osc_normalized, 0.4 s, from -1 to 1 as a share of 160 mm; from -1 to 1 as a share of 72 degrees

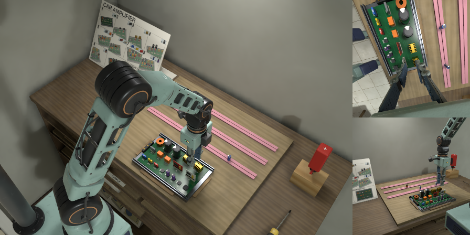R 436 -83 125, 0 0 -100, 100 -1 0, 28. Base. Camera -132 -469 1170, 49 41 -77, 63 -77 0

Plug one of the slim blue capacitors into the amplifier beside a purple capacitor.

[0.527, -0.276, -0.052, 0.000, 0.000, 0.000, 0.60, 0.000, 0.000, 0.000]
